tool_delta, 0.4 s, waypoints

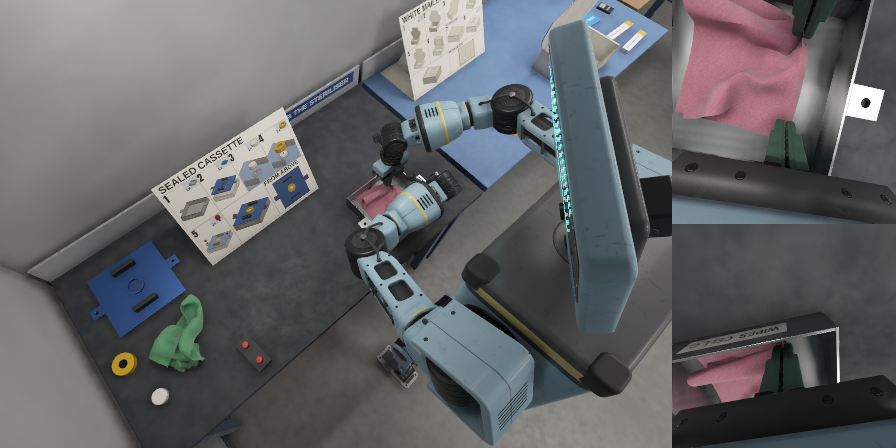R 193 1059 653, 6 100 -7, 75 0 66, 2. L 273 1062 563, -19 96 22, 77 1 64, 2. Base. Camera 1089, 2 91 42, 100 -2 0

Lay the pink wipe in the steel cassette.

R500500500500500500517 L500500500500500500522
